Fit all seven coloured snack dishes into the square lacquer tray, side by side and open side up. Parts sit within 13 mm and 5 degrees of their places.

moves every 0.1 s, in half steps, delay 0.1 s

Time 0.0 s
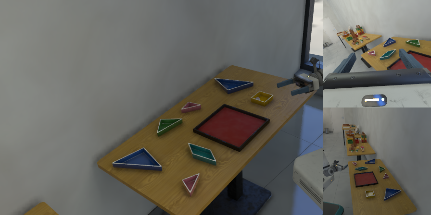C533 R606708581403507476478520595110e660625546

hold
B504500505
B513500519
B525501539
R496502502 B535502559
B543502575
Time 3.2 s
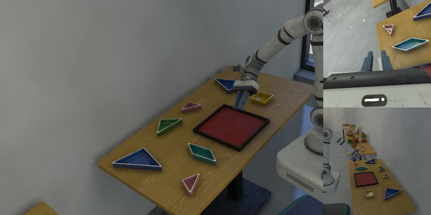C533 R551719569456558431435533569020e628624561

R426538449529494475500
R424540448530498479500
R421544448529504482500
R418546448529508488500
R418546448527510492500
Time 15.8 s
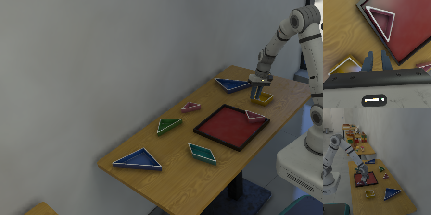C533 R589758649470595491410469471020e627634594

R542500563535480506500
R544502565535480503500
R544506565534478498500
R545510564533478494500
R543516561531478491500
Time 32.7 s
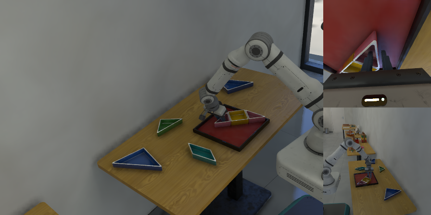C533 R542775629531589532427501568020e579652582

R500470500504498505500
R492452496505496506500
R480442490503492508500
R461446480502484506500
R440454469500474503500
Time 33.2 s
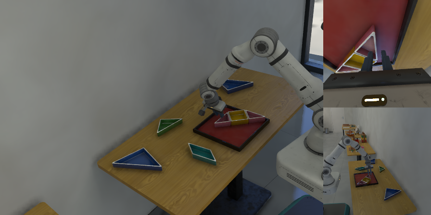C533 R539765628525590536424496565020e583647578

R420464456498466501500
R410474451497462500500
R408482448496460498500
R406488449498460497500
R404494449498460497500
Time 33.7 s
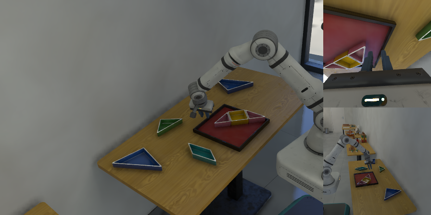C533 R517757616513591540407497538020e581646570

R402494447498460497500
R403496444499460498500
R400498444499462498500
R400502444499462498500
R400504444499462498500
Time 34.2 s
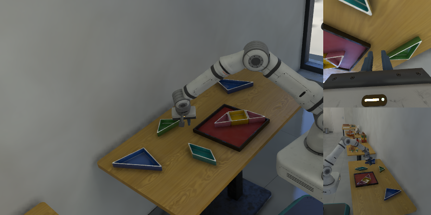C533 R492756601501591542400500503020e571653563

R401506443500462500500
R401506443501464502500
R400512444501464502500
R400516444501464502500
R402524447501466502500
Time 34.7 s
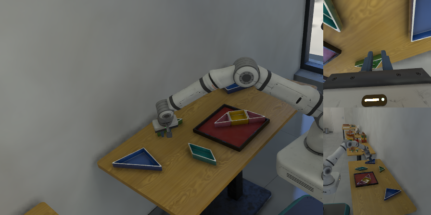C533 R466758586488591540405501470020e560666556

R407528446502468503500
R423530457504472502500
R444526468502480503500
R468518485501490502500
R488508494
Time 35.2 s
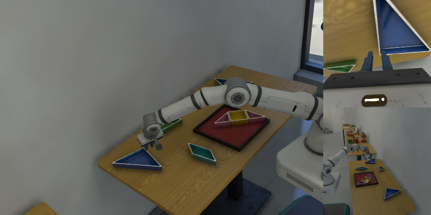C533 R447765575478590538414501449020e549685551

hold
hold
hold
R500518500
R500536500500500503500
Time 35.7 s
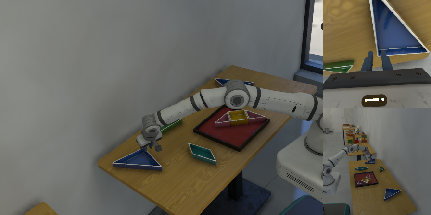C533 R446766574477590538414501448020e548687550

R500550500
R501544502
R503534500
R500522500
hold
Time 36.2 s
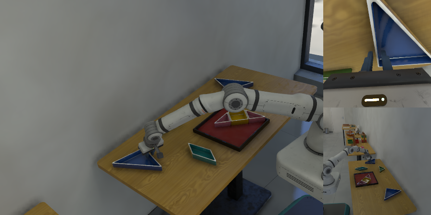C533 R446777575477589538414500448020e547691551

R500502500
hold
hold
R500498500500500500480
hold
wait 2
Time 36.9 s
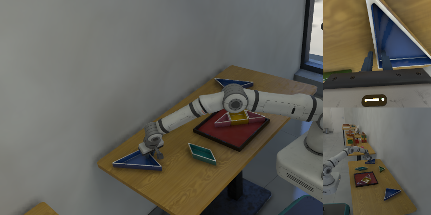C533 R446777575476589538414500448016e547691551

hold
hold
R500496500
R500478500
R502454499
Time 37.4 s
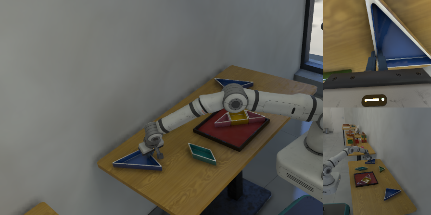C533 R446777575476589538415500448005e547691551

R510434500
R525430506498502501500
R552436515498508501500
R581448522500512500500
R601462525500514500500
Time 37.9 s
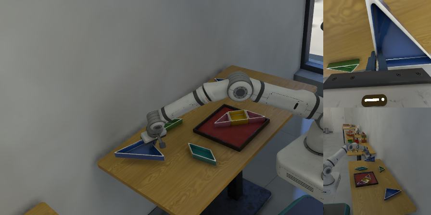C533 R453762577478590539413500451005e552678551

R608472527500514500500
R609482529500516500500
R609486529500516500500
R611492527498516501500
R612494529498516501500
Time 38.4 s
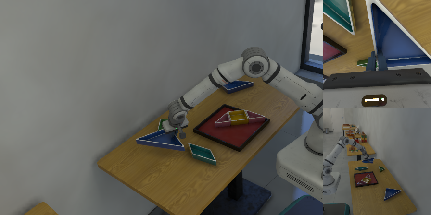C533 R481756584483589542407500463005e568655554

R612496529500516500500
R609496529500516500500
R609500529500514500500
R609502529500514500500
R609504529500516500500
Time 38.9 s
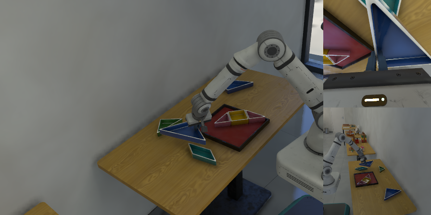C533 R510756592489589543403500475005e583641556

R608506527500516500500
R608510527500516500500
R608516527498514501500
R607522525500514503500
R601524525501514502500
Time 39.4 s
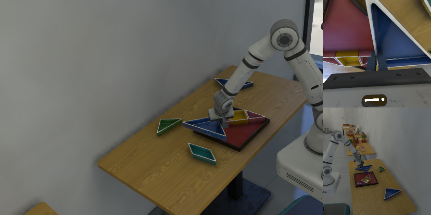C533 R538759600494590544401499489005e596634559

R577524521500512500500
R551518513500508500500
R525510506
hold
hold
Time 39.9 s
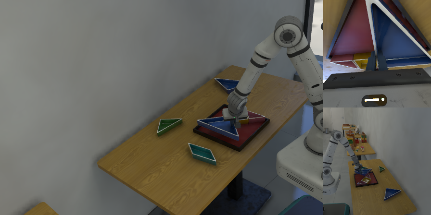C533 R553764603497589545400499496005e601632562

hold
R499506498
R499518498
R500530500
R500536500
R498534501
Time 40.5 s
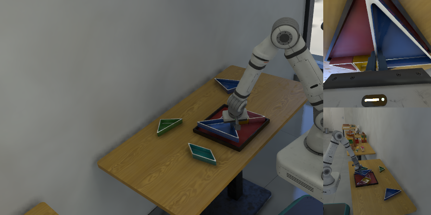C533 R553768603498589545400499496005e597634563

R494526502
R492514503
R494508502
hold
hold
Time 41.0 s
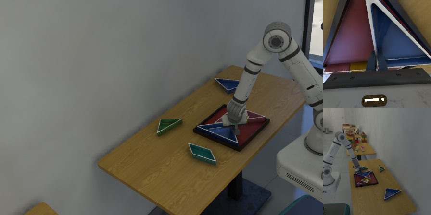C533 R552774604497589545400499496005e591637565

R500502500500500500515
hold
hold
hold
R500496500
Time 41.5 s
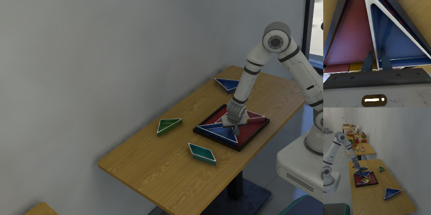C533 R552775604497590544400499496020e591638565

R500480500502500503500
R497460500503500508500
R492446493503494510500
R480444488503488510500
R466452476501478507500
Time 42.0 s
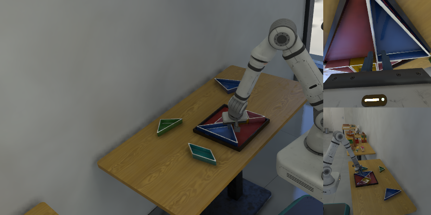C533 R551768604493589546400494495020e597634563

R454464468500468503500
R446476461500462500500
R444484458500462497500
R443492456499460496500
R444498458499460496500
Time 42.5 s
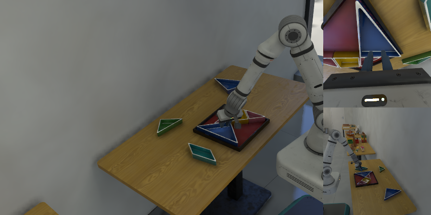C533 R539759595478588542406492468020e603630558

R443500456499460496500
R444502455500460497500
R444506455500460497500
R445514457502462496500
R445522457502462493500
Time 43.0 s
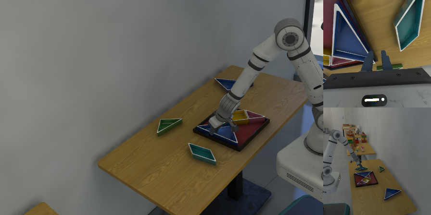C533 R525759583468589532423495436020e598632555

R447524458501464494500
R460524468502472496500
R477520480500482497500
R490512490
R496504498500498500500
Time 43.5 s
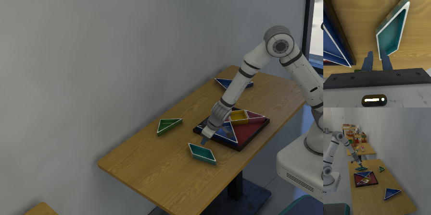C533 R513765574464590525443500418020e589637554

hold
R500498500
R502502499
R500516500
R500532500500498500500
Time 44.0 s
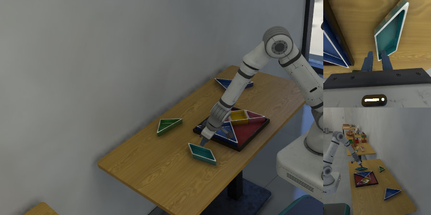C533 R513766574464590524444500417020e589638554

R498540501
R500540500
R500530500
R500518500
R500508500
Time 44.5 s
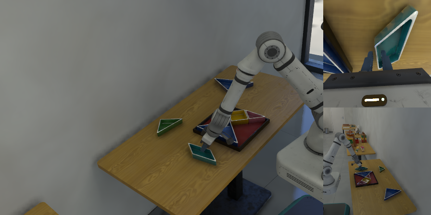C533 R513775574464590524445500417020e582642555

hold
hold
hold
R500500500500500500480
hold
hold
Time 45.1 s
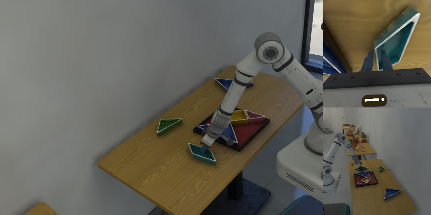C533 R513776574464590524445500417017e581643555

hold
hold
hold
R500488500
R500466500
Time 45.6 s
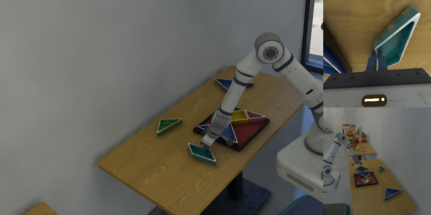C533 R513776574464590524445500417004e581643555

R502444503500498500500
R503434510500492500500
R503438520499486498500
R504450530499480498500
R504466535500476500500
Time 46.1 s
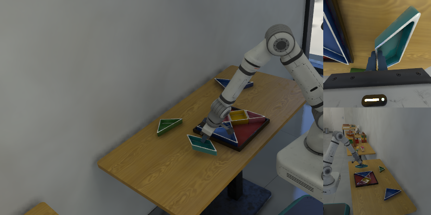C533 R513762577463590521450500413004e591636555

R505478532501478502500
R504486528500480500500
R504492525500482500500
R504496525498484501500
R505496522498484501500
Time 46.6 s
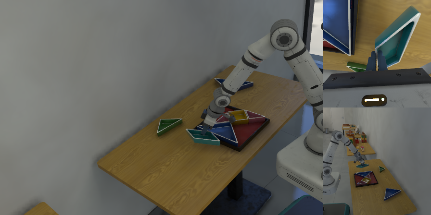C533 R514758585459590514467500406004e596634560

R505496522500482500500
R503496523500482500500
R503496526500480500500
R504496530500478500500
R507496538500474500500
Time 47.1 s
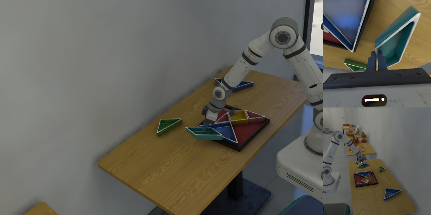C533 R515757591458590507482500402004e598634565

R509496544500470500500
R510496551498464501500
R508496555498460501500
R510498558501460502500
R510500558501460502500
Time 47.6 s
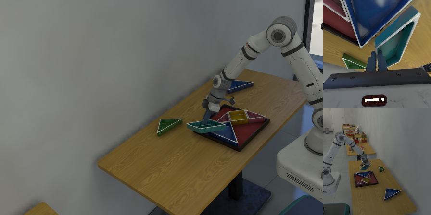C533 R517757604457590494513499401004e598636574

R512502557500460500500
R511502560500460500500
R513506559500460500500
R513508559500462500500
R513514559500462500500
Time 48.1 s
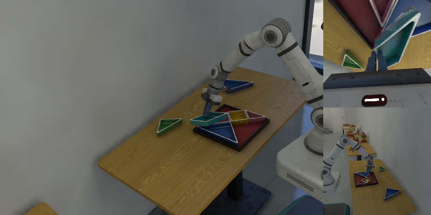C533 R520758619462590479547499412004e596642586

R513518559500460500500
R512520554500464500500
R509520544500472500500
R507514528500482500500
R504506512500492500500
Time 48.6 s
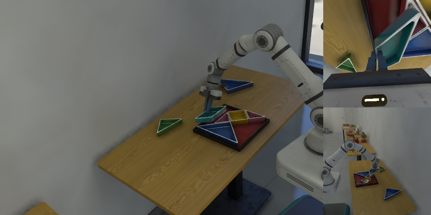C533 R522763633470590468572499430004e592652599

hold
hold
R499498498500500500500
hold
hold
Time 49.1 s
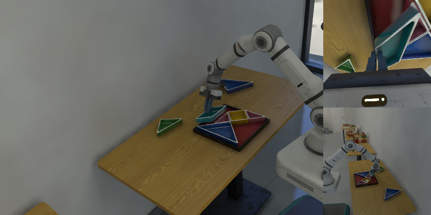C533 R523763634471590468573499432004e592653600

R499496498
hold
hold
hold
R502504499
R502512499500498500500
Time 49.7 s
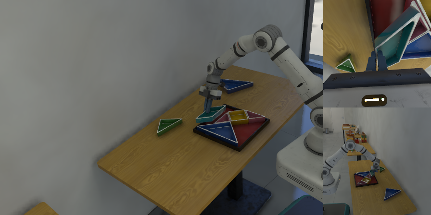C533 R522763633471590468573499432004e592653600

R502522499
R500528500
R500530500
R502530499
R502524499
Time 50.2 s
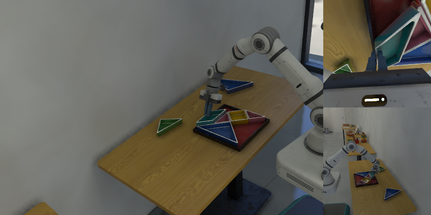C533 R522770633471590467574499432004e590656602

R502518499
R500510500
R500506500
hold
hold
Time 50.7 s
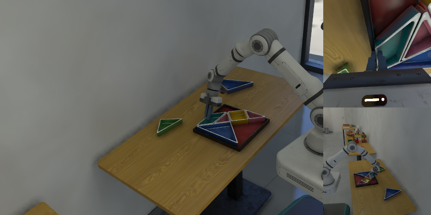C533 R523774633471590467574499432004e589658603

hold
hold
R502498499
R503498500
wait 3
R500500500500500500516
hold
hold
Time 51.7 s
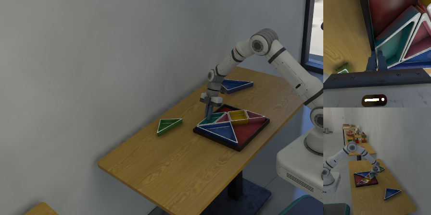C533 R523774633471590467574499432004e589658603

hold
hold
hold
R500496497
R500482500501500502500
R497464500502500503500
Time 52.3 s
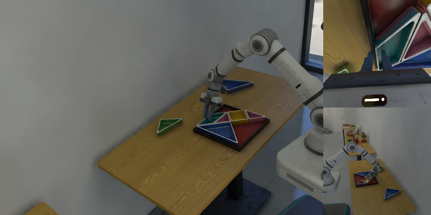C533 R523773633471590467574499432020e589658603

R487450503505506503500
R471448505508514501500
R447454511509524498500
R429464513508534497500
R422476514505538496500
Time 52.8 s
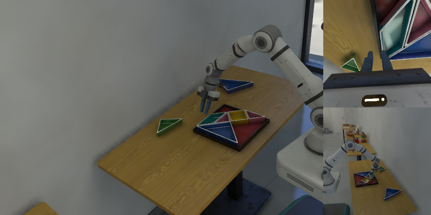C533 R517762634467591475567504426020e590652598

R422486514503540498500
R423492515501540502500
R424498514500540503500
R426500513500540503500
R426502513498540504500
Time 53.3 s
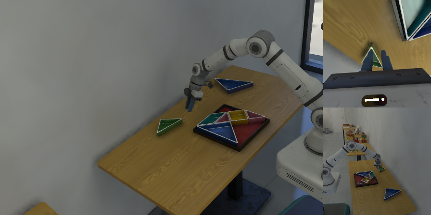C533 R496759638462592490537505407020e582657595

R426506513498540507500
R427514514498540507500
R429520513496538508500
R433524512493536508500
R446524509495530507500
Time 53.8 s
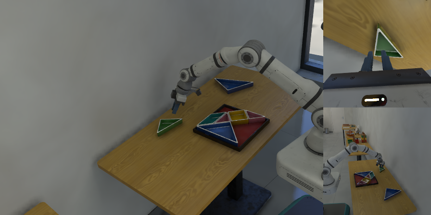C533 R477761641456590502502503400020e573667594

R464520506497520505500
R482510504498510504500
hold
hold
hold
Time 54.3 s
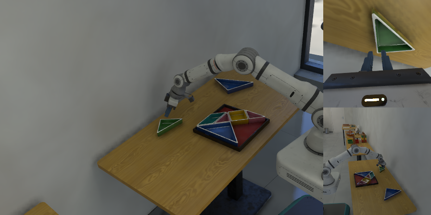C533 R469766643454588506486500401020e568674595

R500516500
R500534500
R500544500
R500540500
R500530500
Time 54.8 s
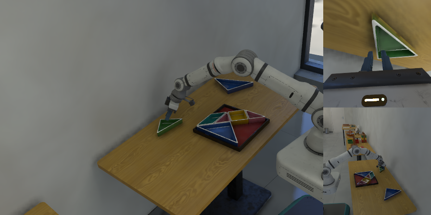C533 R469772643454588506487500401020e567676595

R500520500
hold
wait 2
R500500500500500500480
hold
hold
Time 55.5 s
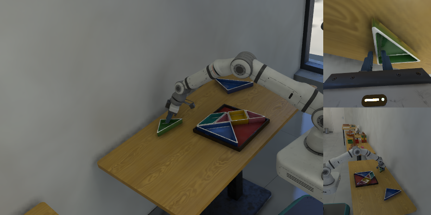C533 R469776643454588506487500401020e566679596

hold
hold
hold
R502486499
R502464499
